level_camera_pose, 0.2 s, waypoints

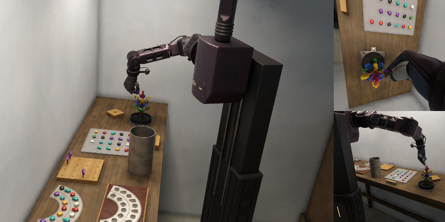R -84 713 1816, 40 69 60, -56 70 -44, 0, tips 12 34 105, 14 43 105, 6 37 58, -8 35 51, -18 34 46. Base. Camera 1740, 4 41 91, 100 -10 0
R479678704540569560444570456000t500500500i500500500m500500500r500500500l500500500 B500500500

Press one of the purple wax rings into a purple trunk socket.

R479680705t500506498i501494499
